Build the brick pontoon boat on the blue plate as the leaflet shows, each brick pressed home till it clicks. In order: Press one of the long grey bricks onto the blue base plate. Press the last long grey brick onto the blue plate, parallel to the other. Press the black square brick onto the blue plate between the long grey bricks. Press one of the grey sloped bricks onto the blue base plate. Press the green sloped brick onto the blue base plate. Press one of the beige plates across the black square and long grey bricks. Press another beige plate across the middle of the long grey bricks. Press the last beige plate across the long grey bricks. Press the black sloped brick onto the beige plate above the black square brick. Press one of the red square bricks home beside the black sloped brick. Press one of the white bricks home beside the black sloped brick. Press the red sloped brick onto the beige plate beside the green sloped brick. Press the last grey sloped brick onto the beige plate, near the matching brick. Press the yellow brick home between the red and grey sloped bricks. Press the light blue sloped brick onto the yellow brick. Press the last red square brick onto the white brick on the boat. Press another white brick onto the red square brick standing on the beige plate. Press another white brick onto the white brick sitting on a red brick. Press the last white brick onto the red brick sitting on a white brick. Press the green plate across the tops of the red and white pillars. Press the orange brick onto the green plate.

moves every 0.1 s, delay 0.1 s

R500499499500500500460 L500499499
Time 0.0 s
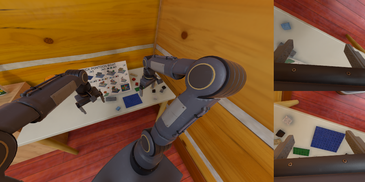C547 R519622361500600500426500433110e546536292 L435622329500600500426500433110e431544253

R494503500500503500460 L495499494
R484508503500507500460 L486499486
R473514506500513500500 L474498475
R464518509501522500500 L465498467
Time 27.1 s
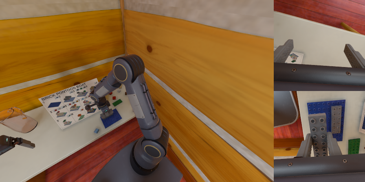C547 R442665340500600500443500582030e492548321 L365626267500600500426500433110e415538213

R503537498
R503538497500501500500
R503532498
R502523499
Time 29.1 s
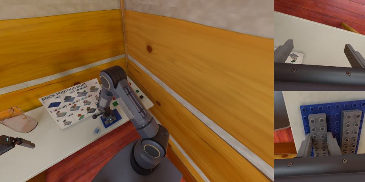C547 R443692339499600501443499582030e475563327 L365626267500600500426500433110e414538214

R501522499
R501523499
R500501501
hold
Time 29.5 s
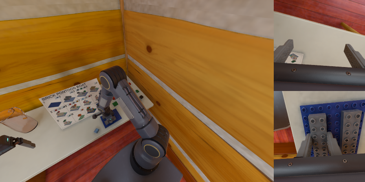C547 R442692340499600501443499582030e475563328 L365626267500600500426500433110e414538214

hold
L502498499
hold
R502500498
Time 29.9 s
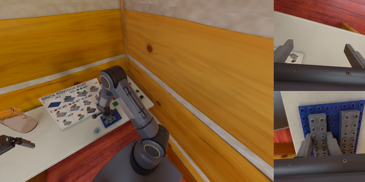C547 R443691340499600501443499582030e476562326 L365626267500600500426500433110e415538213

R502499497
R503496497
R502487497
R501480499
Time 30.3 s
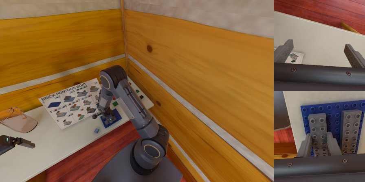C547 R443689338499600500443499582030e477561325 L365626267500600500426500433110e415538213

R501485500
R501494500
hold
hold
hold
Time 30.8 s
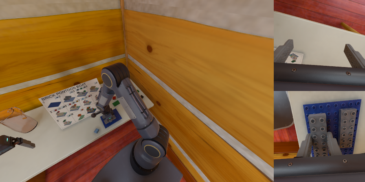C547 R443685338499600500443499582030e479558324 L365626267500600500426500433110e415538213

R500505500
R500510500
R500512500
R500509500500500500500
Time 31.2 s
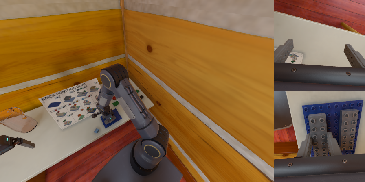C547 R443689339499600500443499582030e477561325 L365626267500600500426500433110e415538213

R501507499
R501505499
R501504500
R501505500
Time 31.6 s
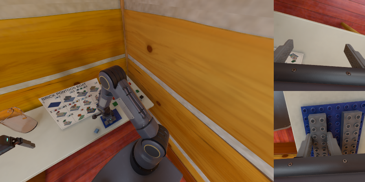C547 R443691338499600500443500582030e476562326 L365626267500600500426500433110e415538213

R501509500
R502514500
R502519500
R502523500
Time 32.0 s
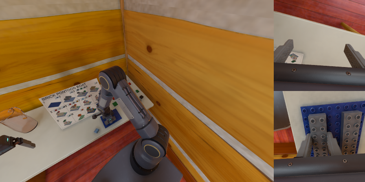C547 R442692339499600500443499582030e475563327 L365626267500600500426500433110e414538214

hold
R500501501
hold
hold
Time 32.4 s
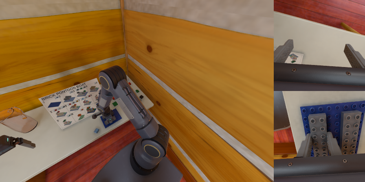C547 R442691339499600500443500582030e476562326 L365626267500600500426500433110e415538213

hold
L502499499
R502500499
R503499498
R504496498499500500500
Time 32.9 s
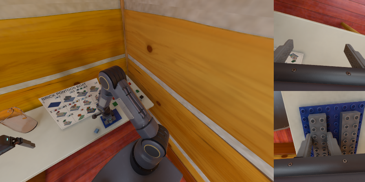C547 R442691339499600500443499582030e475562326 L365626267500600500426500433110e415538213

R503487499
R502480499
R501485499
hold
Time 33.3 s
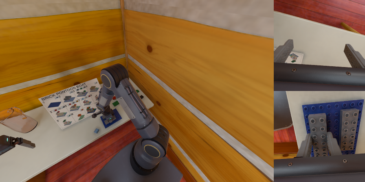C547 R443686338499600500443500582030e479558325 L365626267500600500426500433110e415538213

R500499500
hold
hold
R500505500
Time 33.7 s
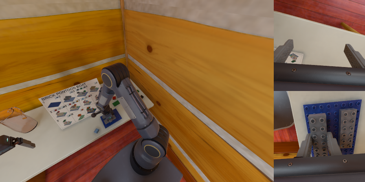C547 R443686338499600499443500582030e479558324 L365626267500600500426500433110e415538213

R500510500
R501511500501501500500
R501509500
R501507499
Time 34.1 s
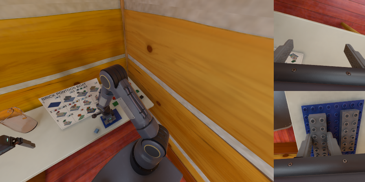C547 R443689339499600500444500583030e477561325 L365626267500600500426500433110e415538213

R501505500
R501504500
R501505500
R500508499
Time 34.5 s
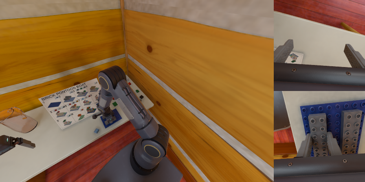C547 R443692339499600500444499583030e475562325 L365626267500600500426500433110e415538213

R501513499
R501518499
R501521499
R501519499
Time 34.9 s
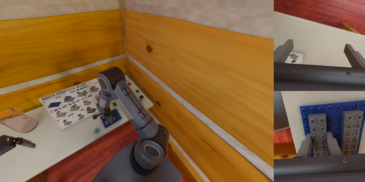C547 R442693340499600501444499583030e473564326 L365626267500600500426500433110e414538214

R501518499
R501510499
R501502499
R501500499
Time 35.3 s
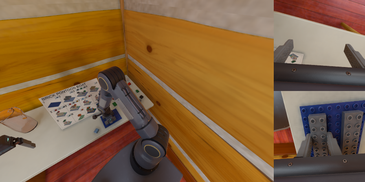C547 R443692339499600501444499583030e474563325 L365626267500600500426500433110e414538214

hold
R501500499
hold
hold
hold
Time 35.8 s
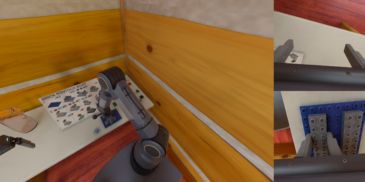C547 R443693339499600500444499583030e474563325 L365626267500600500426500433110e415538213

hold
R501501500
hold
hold
R501500500500500500513
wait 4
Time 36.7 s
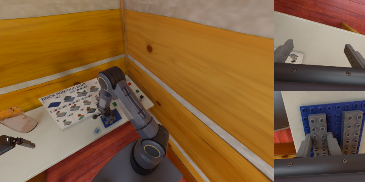C547 R443693339499600500444499583039e474563325 L365626267500600500426500433110e415538213

hold
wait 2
R501488499500500500508
R503477501e517485500
R511474509500499500500e524484505
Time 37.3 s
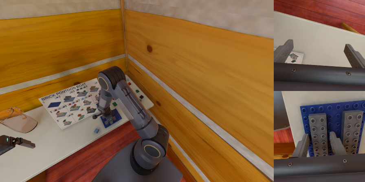C547 R443691339500600500444499583043e475562325 L365626267500600500426500433110e415538213

R521478520500498500500e528486509
R532484531500497500500
R540491538499497500500
R545496542499496500500
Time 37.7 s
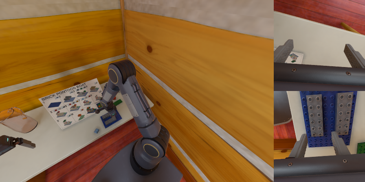C547 R451682347499600500442499581051e488556328 L365626267500600500426500433110e415538213

R544498543500496500500
R545499544501496500500
R545499542501495500500
R545499543500495499500
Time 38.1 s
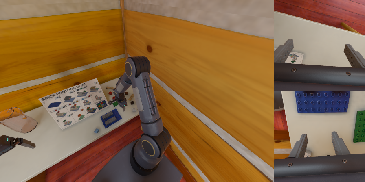C547 R470681365499600500437500578051e503556337 L365626267500600500426500433110e414538213

R544499542500496499500e531510516
R544499543500496500500
R544499542500496500500
R544500542501495500500
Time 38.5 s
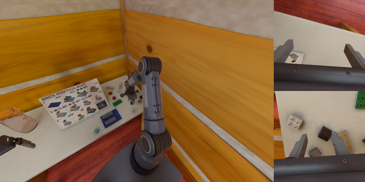C547 R490680384500600499432500573051e517560343 L365626267500600500426500433110e414538213

R542502541501495500500
R536506535500496500500
R529510527500497500500
R519513518501498500500
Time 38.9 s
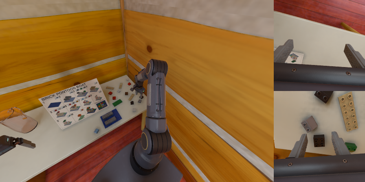C547 R510683402500600499427500568051e528570350 L365626267500600500426500433110e414538213

R511514510501498499500
R504509503
hold
hold
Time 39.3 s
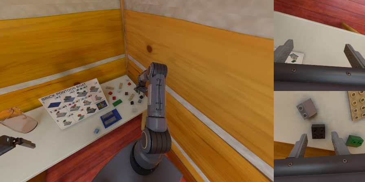C547 R514688406500600499425501566051e528574352 L365626267500600500426500433110e414538213

hold
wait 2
R500498499
hold
hold
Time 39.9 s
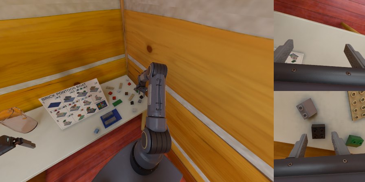C547 R514687406500600500425500566051e528573352 L365626267500600500426500433110e414538213

hold
R500502499500503500500
R501506498500505500500
R501510498500504501500
R501511498
